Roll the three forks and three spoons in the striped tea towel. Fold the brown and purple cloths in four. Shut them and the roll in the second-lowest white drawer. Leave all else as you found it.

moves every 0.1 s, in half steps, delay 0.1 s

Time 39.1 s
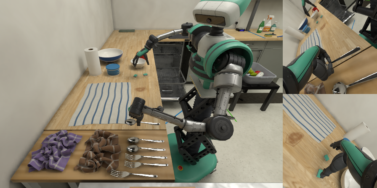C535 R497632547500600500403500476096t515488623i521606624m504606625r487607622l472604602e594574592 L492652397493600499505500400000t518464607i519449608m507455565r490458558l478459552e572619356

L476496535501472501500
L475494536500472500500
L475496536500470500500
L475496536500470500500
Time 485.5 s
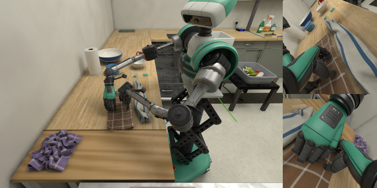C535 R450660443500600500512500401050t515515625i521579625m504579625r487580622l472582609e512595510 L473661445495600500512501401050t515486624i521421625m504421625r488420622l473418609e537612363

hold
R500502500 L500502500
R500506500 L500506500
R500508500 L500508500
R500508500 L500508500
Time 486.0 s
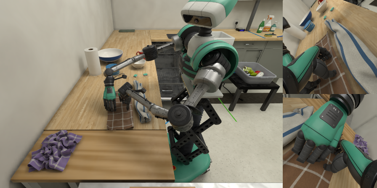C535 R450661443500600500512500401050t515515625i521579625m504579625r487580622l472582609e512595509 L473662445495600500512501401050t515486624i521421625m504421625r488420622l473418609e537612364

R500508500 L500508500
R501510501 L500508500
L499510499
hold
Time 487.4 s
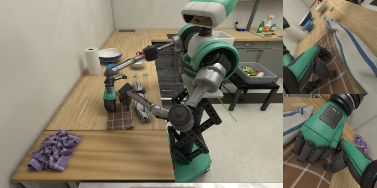C535 R451661442500600500512500401048t515515625i521578626m504578625r487577622l473579609e513596508 L473662445494600500512501401048t515485624i521422625m504423625r488423622l473421609e537613364

Rt500505500i500493500m500495500r500495500l500495500 Lt500495500i500505500m500505500r500506500l500506500
Ri500494500m500495500r500495500l500495500 Lm500505500r500506500l500506500
Rt500505499i500493499m500495500r500495500l500495500 Lt501495500i500504500m500505500r500506500l500505500
Rt500506499i500492499m500495500r500495500l500495500 Lt501495500i500505500m500505500r500506500l500505500
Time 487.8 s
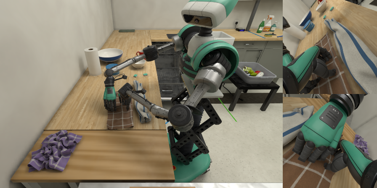C535 R451661442500600500512500401038t515519625i521571626m504571625r487571622l473573609e513596508 L473662445494600500512501401039t514481624i521426625m504430625r488430622l472429609e537613364

Rm500495500r500495500l500495500 Lt501495500m500505500r500506500l500505500
Rt500504500i500495500m500496500r500495500l500495500 Lt501495500i500505500m500505500r500506500l500505500
Rt500504500i500495500m500496500r500495500l500495500 Lt500494500i500505500m500505500r500506500l500505500
Ri500495500m500496500r500495500l500495500 L500510500t500494500i500505500m500505500r500506499l500504500
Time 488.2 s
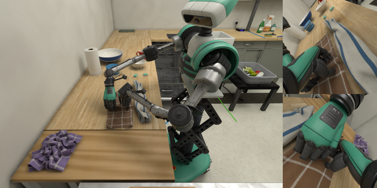C535 R451661442500600500512500401027t515523624i521565625m504565625r487565622l473567609e513596508 L473662445494600500512501401031t515478625i521430625m504435625r488437622l472435609e537613364

Rt500505501i500495500m500496501r500495500l500495500 Lt501494500i500505500m500505500r500506499l500504500
Ri500494500m500496501r500495500l500495500 Lt501493500i500505500m500505500r500506500l500504500
Rt500506500i500494500m500496500r500495500l500495500 Lt501493500i500505500m500505500l500504500
R499510501t500508500i500494500m500495500r500495500l500495500 L499508499t501493500i500505500m500505500r500505500l500504500
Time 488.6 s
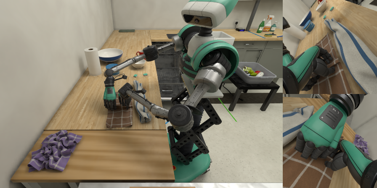C535 R451661442500600500512500401019t515526625i521560626m504560625r487559622l472560609e513596508 L473662446494600500512501401020t514473625i521435625m504441625r488445622l472440609e537613364

Rt500509499i500493499m500495500r500495500l500495500 Lt501493500i500505500m500505500r500506500l500505500
Rt500508499i500493499m500495500r500495500l500495500 Lt501492500i500505500m500506500r500506500l500505500
Rt500503499i500493499m500495500r500494500l500495500 L500510497t501492499i500506499m500506499l501505500
R500508500i500495499m500495500r500494500l500495500 Lt501496499i500506500m500507499l501505500
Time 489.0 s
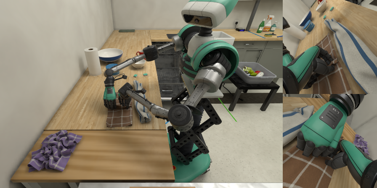C535 R451661443500600500512500401008t515531625i521553626m504555625r487552622l472554609e513596508 L473662446494600500512501401010t514469626i521440626m504446626r487450622l472446609e537613364

Ri500495499m500495500 Li500506500m500506499
Rm500495500 Li500505500
Rt501512497i499495498m500499499 Li500507499
Rt502522494i499491497m500497498 L500508497m500501499
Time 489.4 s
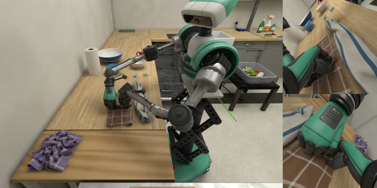C535 R451661442500600500512500401004t515530625i521548625m504549626r487547622l472549609e513596509 L473662446494600500512501401004t514467625i521447626m504451626r488453622l473451609e537613364

R499510501t503529490i498488495m501495497 Lt501492498i500503499m501503499
L500510497t502482495i499507497m501505498
R500508500 Lt503474491i499510495m501508496
Lt504472490i499511495m501509496
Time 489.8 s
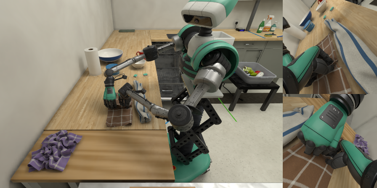C535 R450661443500600500512500401000t516534624i525548625m504549625r487547622l472549609e513596508 L473662446494600500512501401001t514467625i521451625m504451626r488453622l473451609e537613364

Lt504472489
Lt504471489
hold
hold
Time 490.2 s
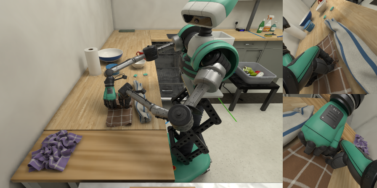C535 R450661443500600500512500401000t516534624i525547625m505549625r487547622l472549609e513596509 L473662445494600500512501401000t514466625i523450626m505451626r487452622l473451609e537613364

hold
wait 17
R500500500 L501502499
R499492501500502500500 L501492499499500499500
R496478502500504500500m500493497 L500480497499502499500
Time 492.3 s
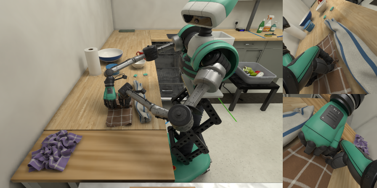C535 R451661443500600500512500401000t516534624i525547625m505549625r487547622l472549609e513596509 L473662445494600500512501401000t514465625i523450626m505451627r487452622l473451609e537613364

R494466503500504500500 L499466499499504501500
R497460503500504500500t502525490m500493496 L500460500499506501500
R497460503499504501500 L501460499
R496460504499504501500 L500462497500504500500
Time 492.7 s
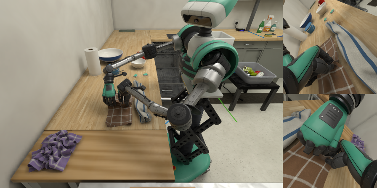C535 R450654443500600500509500400000t516535624i526548625m504549625r487547622l472549609e512594513 L473655445493600499509500400000t515465625i523450626m505451627r487452623l473451609e536611363

R496464504500504500500 L497464497499504501500
R494470503500504500500 L499470499499504501500
R497476500500504500500 L501478499
R499486501 L501488499500502500500
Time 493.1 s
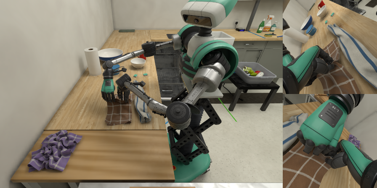C535 R449647443500600500506500400000t516535624i526548625m504548625r487547622l472549609e511591517 L472649445492600499506499400000t515465625i523450626m505451627r487451623l473451609e534609363

hold
L500500500
L500500500
hold
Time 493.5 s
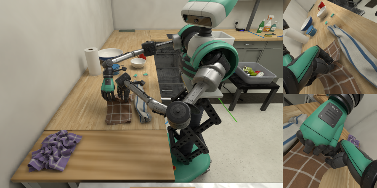C535 R449646444500600500505500400000t516535624i526548625m504548625r487547622l472549609e510590517 L472647445492600499506499400000t515465625i523450626m505451627r487452623l473451609e534608363

R499492501 L500492500
R499484501 L500484500
R499474501500502500500 L500474500501502501500
R499468501 L499470499
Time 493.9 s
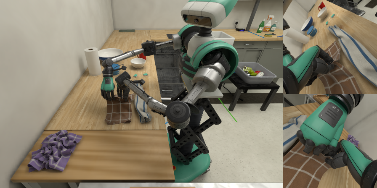C535 R449644444500600500505500400000t516535624i526548625m504548625r487547622l472549609e510590518 L472645445492600499505499400000t515465625i523450626m505451627r487452623l473451609e533608363

R497464503500502500500 L499464499500502500500
R497466503 L499464499500502500500
R497464503500502500500e495478506 L499464499
R499464501e496476507 L499466499500502500500
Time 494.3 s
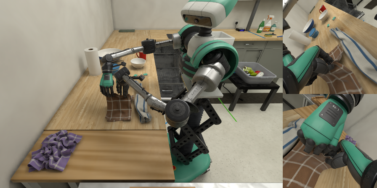C535 R449637444500600500504500400000t516535624i526548625m504548625r487547622l472549609e510587519 L471638444491600500504500400000t515465625i523450626m505451627r487452623l473451609e532606363

R499472501500502500500 L500470500
R499480501 L500478500501502499500
R499488501 L500488500
hold
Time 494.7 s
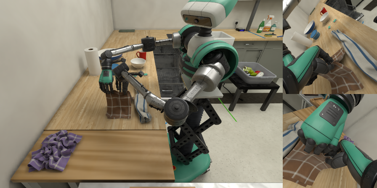C535 R448632444500600500502500400000t516535624i526548625m504548625r487547622l472549609e509583520 L471633444492600500502500400000t515465625i523450626m505451627r487452623l473451609e531604363

hold
hold
R500488500 L500488500
R500476500501502499500 L500476500
R500464500 L500464500500502503500
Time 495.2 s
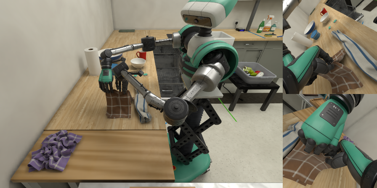C535 R448630444500600500502500400000t516535624i526548625m504548625r487547622l472549609e509583520 L471631444492600500502500400000t515465625i523450626m505451627r487452623l473451609e530603363

R500458500500502500500 L500458500
R499454501 L500456500500502500500
R497456503500502500500 L500458500500502500500
R497462503 L499462499
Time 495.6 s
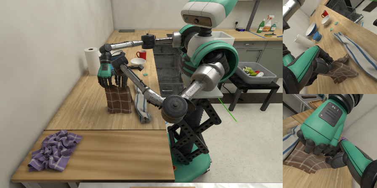C535 R448621444500600500501500400000t516535624i526548625m504548625r487547622l472549609e509579521 L471623444491600500501500400000t515465625i523450626m505451627r487452623l473451609e528601364

R499466501500502500500 L497466500500502500500
R499470501500502500500 L497470500500502500500
R497474506 L500474503500502500500
R496476516 L499476513
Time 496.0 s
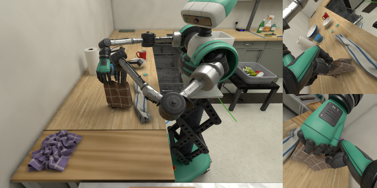C535 R448615445500600500499500400000t516535624i526548625m504548625r487547622l472549609e509576521 L470616444491600501499500400000t515465625i523450626m505451627r487452623l473451609e526598365

R497478530 L498478526
R497484538e501488531 L499484537e480488522
R499492543 L500490541
R499496543 L500496541
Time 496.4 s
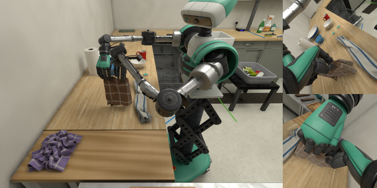C535 R447611450500600500499500400000t516536624i526548625m504548625r487547622l472549609e509574524 L470612450491600500499500400000t515465625i523450626m505451627r487452623l473451609e523596368

R500500541 L500500538
R499502540 L500502538
R500504538 L502504540
R499504534 L501504534
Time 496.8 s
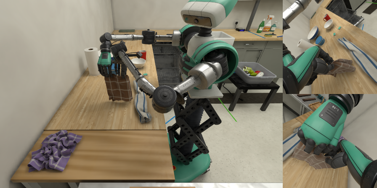C535 R447611459500600500499500400000t516536624i526548625m504548625r487547622l472549609e510574531 L469612458491600500499500400000t515465625i523450626m505451627r487452623l473451609e519596374

R501504525 L501504523
R501502514 L502502513
hold
hold
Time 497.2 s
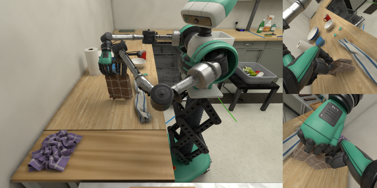C535 R447611463500600500499500400000t516536624i526548625m504548625r487547622l472549609e510575535 L470613463491600500499500400000t515465625i523450626m505451627r487452623l473451609e518596377

hold
hold
hold
hold
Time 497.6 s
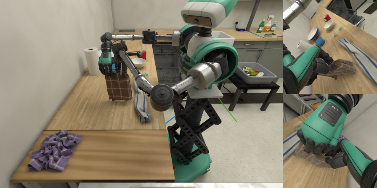C535 R447611463500600500499500400000t516536624i526548625m504548625r487547622l472549609e510575535 L470613462491600501499500400000t515465625i523450626m505451627r487452623l473451609e518596377

hold
hold
hold
hold
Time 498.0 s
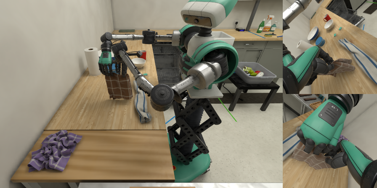C535 R447611463500600500499500400000t516536624i526548625m504548625r487547622l472549609e510575535 L470613462491600501499500400000t515465625i523450626m505451627r487452623l473451609e518596377

hold
hold
hold
hold
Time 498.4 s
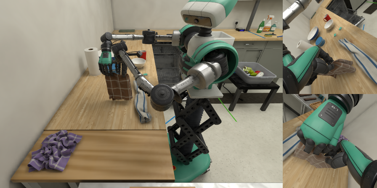C535 R447611463500600500499500400000t516536624i526548625m504548625r487547622l472549609e510575535 L470613462491600501499500400000t515465625i523450626m505451627r487452623l473451609e518596377

hold
hold
hold
hold
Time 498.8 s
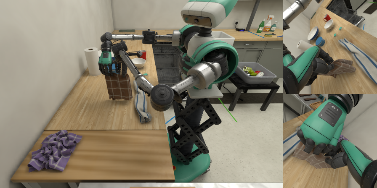C535 R447611463500600500499500400000t516536624i526548625m504548625r487547622l472549609e510575535 L470613462491600501499500400000t515465625i523450626m505451627r487451623l473451609e518596377

hold
hold
hold
hold
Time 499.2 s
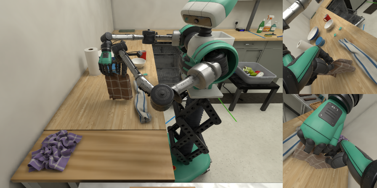C535 R447611463500600500499500400000t516536624i526548625m504548625r487547622l472549609e510575535 L470613462491600501499500400000t515465625i523450626m505451627r487451623l473451609e518596377

hold
hold
hold
hold
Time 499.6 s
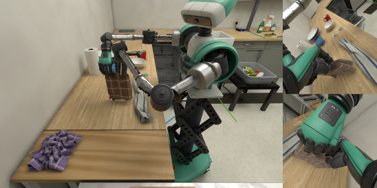C535 R447611463500600500499500400000t516536624i526548625m504548625r487547622l472549609e510575535 L470613462491600501499500400000t515465625i523450626m505451627r487451623l473451609e518596377

hold
hold
hold
hold
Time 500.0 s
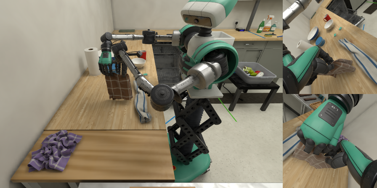C535 R447611463500600500499500400000t516536624i526548625m504548625r487547622l472549609e510575535 L470613462491600501499500400000t515465625i523450626m505451627r487451623l473451609e518596377

hold
hold
R500504506 L500504506
R501510514499502501500 L499508513497500500500
R500516524497502500500 L499514521
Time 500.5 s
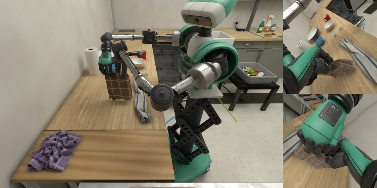C535 R447612463500600500499500400000t516536624i526548625m504548625r487547622l472549609e510575536 L469613463491600501499500400000t515465625i523450626m505451627r487452623l473451609e518596377

R498518531494500500500 L498516528496500502500
R498522531 L498520531
R498522531494500503500 L498520531496500502500
R500520530494500503500 L500522530
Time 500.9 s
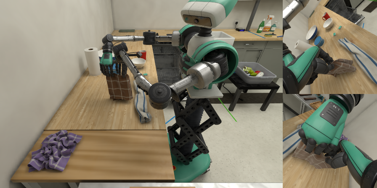C535 R447616469500600497498497400000t516536624i526548625m504548625r487547622l472549609e512579541 L469616468490599498498498400000t515465625i523450626m505451627r487452623l473451609e516597381

R500520533496500502500e511508529 L501520531497500503500
R501520534494500500500 L503520532497500503500
R501520534494500500500 L501520534497500503500
R501520534494500500500 L501520534496500502500
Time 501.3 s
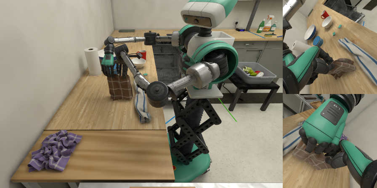C535 R447620475498600494498494400000t516536624i526548625m504548625r487547622l472549609e514581547 L469621474489599496498495400000t515465625i523450626m505451627r487452623l473451609e514598386

R500518533493500502500 L501520534496500502500
R501520531493500502500 L503520532497500503500
R500520533494500500500 L501520531497500503500
R501520531494500500500 L501520531497500503500
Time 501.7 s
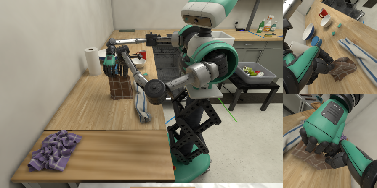C535 R447624482497599489498489401000t516536624i526548625m504548625r487547622l472549609e517585552 L469625481487599493498493400000t515465625i523450626m505451627r487452623l473451609e513599392

R500520533496500502500 L500522533497500503500
R501522531494500503500 L501522531497500503500
R500522530493500502500 L501522531496500502500
R500524530494500500500 L501522531496500502500e495496526
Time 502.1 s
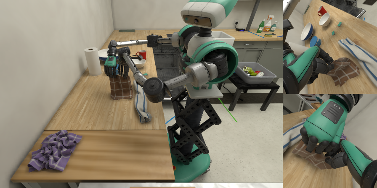C535 R447629489496599485498485401000t516536624i526548625m504548625r487547622l472549609e520588556 L469630487486599491498490400000t515465625i523450626m505451627r487452623l473451609e512600397

R501524531496500502500 L501522531497500503500
R503524530494500503500 L501524528497500503500
R501524528493500502500 L503524530497500503500
R500524530493500502500 L500524530497500503500
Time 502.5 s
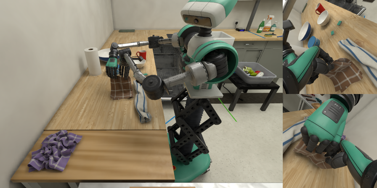C535 R447634495494598481498481402000t516536624i526548625m504548625r487547622l472549609e523591560 L469635494485598488498487401000t515465625i523450626m505451627r487452623l473451609e511600403

R500524530496500502500 L500524530496500502500
R500524530496500502500e512506511 L503524530496500502500
R501522528493500502500e510506509 L503522530496500504500
R501524531493500502500 L501522528496500504500
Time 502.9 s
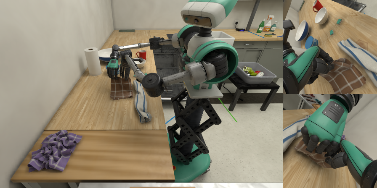C535 R447639501493597477498477403000t516536624i526548625m504548625r487547622l472549609e525594562 L469640500483597485498484401000t515465625i523450626m505451627r487452622l473451609e511600409

R501524531494500503500 L501524528
R501524528494500503500 L501524528496500502500
R501524528493500502500 L501524528
R500524530493500502500 L501522531497502503500e498490531
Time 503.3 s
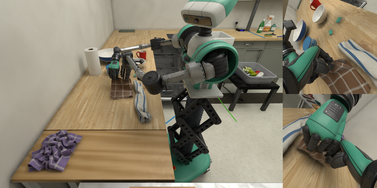C535 R447644507491596473498472404000t516536624i526548625m504548625r487547622l472549609e528596563 L469645506482597482499481402000t515465625i523450626m505451627r487452622l473451609e512600416

R500524530493502502500 L501524531496502504500e497480530
R501524528494502503500 L501522528494500503500e497476533
R501522531494500503500 L503522530496500502500e500478533
R501522531493500502500 L501522531e502480537
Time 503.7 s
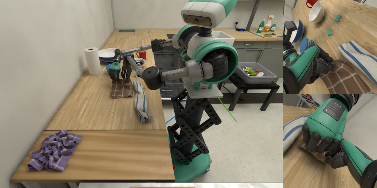C535 R447649513490594468498468405000t516536624i526548625m504548625r487547622l472549609e530599564 L469650512480596479498478402000t515465625i523450626m505451627r487452622l473451609e512597423

R501522531493500499500 L501522531497500500500e504482539
R500520530493500499500 L501520531496500502500e510488545
R500522530493500499500 L501520531496500502500
R498516526493500502500 L501514525
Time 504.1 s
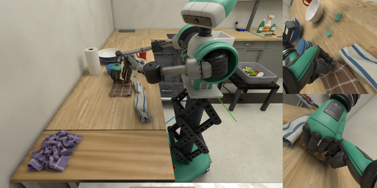C535 R447654519489592463498463407000t516536624i526548625m504548625r487547622l472549609e530602563 L469655518479595476498475403000t515465625i523450626m505451627r487452622l473451609e513594431

R501512520 L501512517497500500500
R500506508 L500506508
R500500503499500499500
hold
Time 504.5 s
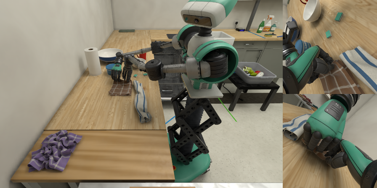C535 R447656523489591460498460408000t516536624i526548625m504548625r487547622l472549609e529603561 L469657522479594474498473404000t515465625i523450626m505451627r487452622l473451609e516594438

R500498500500500500500
Rt501523491r500501500 Lt503473490m500509495
Rt501515494i495494497m500502499r500507501l499506501 L501498501t502482494i498504498m499501497r499495500l498494501
R500498500t499498499i496511501m500512500r499516501l498515501 L501496501t501500498i499487501m498488499r500487501l498483501
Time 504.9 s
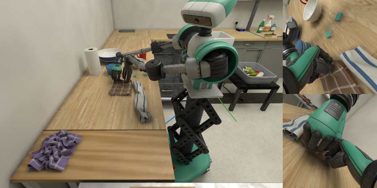C535 R447656523489591460498459409000t516536624i526548625m504548625r487547622l472549609e529603561 L469657522479594474498473404000t515465625i523450626m506451627r487452622l473451609e516594438

R499496501t499486500i497520501m500524502r500526502l499522501 L500496503t500512499i499482501m498482499r499478500l500476500
R500494503t500482501i498522500m500521501r500518500l501516500 L499494501t500517500i499480499m500484499r500484499l501482500
R501494501i498517499r501508498l501508499 Lm500486500r501492499l501491499
R501496501t500494500i499507499r501503498l502506499 L500496500t500506500i500494499m500493500r501494499l501496499
